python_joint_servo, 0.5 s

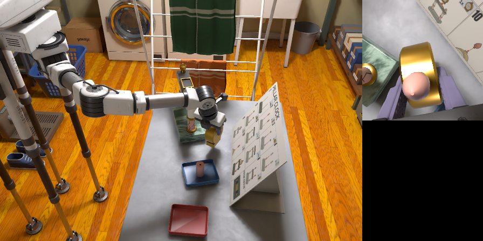R joints 40 95 -99 74 -68 68 -45, 879 31 115, 10 33 -94, 96 -29 0, 40. Torso joints 657. Camera 1057 -924 1005, -23 72 -66, 96 29 -2
arm.servo_j([0.706, 1.665, -1.731, 1.290, -1.188, 1.180, -0.778])
arm.gripper.move(0.040)
torso.move(0.657)

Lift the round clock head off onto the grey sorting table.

arm.servo_j([0.701, 1.613, -1.776, 1.287, -1.230, 1.118, -0.755])
arm.gripper.move(0.000)
